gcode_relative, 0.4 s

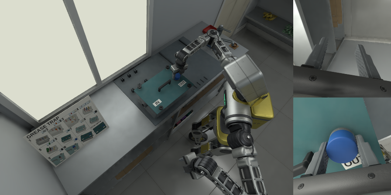R 375 -264 192, 1 0 -100, -80 -60 0, 48. L 290 365 262, 29 -11 -95, -54 80 -26, 50. Base. Camera 460 562 1219, 8 -50 -86, -98 -18 1

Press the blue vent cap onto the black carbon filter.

T1 G91 G1 X0.0 Y0.0 Z0.0 A-0.2 B0.2 C0.1 S61.7
